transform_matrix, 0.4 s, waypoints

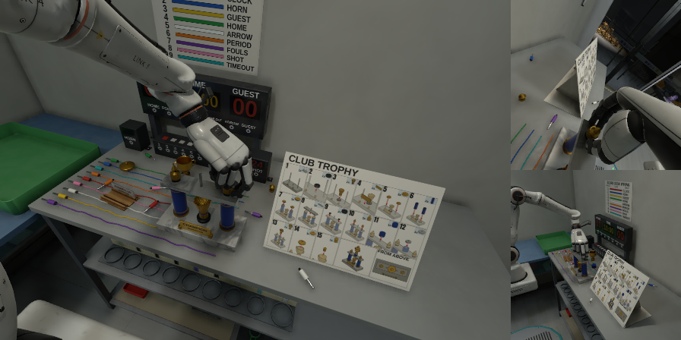R 538 -78 200, -1 0 -100, -18 -98 0, 28, tips 19 41 176, 34 90 177, 8 92 178, -14 61 79, -31 60 72. Base. Camera 92 -240 634, 77 16 -62, 26 -96 8
matrix: 0.984 -0.175 -0.011 0.538 -0.175 -0.985 0.001 -0.078 -0.011 0.001 -1.000 0.200; gripper: 0.028; thumb: 0.019 0.041 0.176; index: 0.034 0.090 0.177; middle: 0.008 0.092 0.178; ring: -0.014 0.061 0.079; little: -0.031 0.060 0.072
base: 0.000 0.000 0.000

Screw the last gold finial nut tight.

matrix: 0.876 0.481 -0.008 0.536 0.481 -0.876 -0.006 -0.078 -0.010 0.001 -1.000 0.200; gripper: 0.030; thumb: 0.021 0.040 0.176; index: 0.034 0.092 0.178; ring: -0.014 0.059 0.086; little: -0.030 0.056 0.081
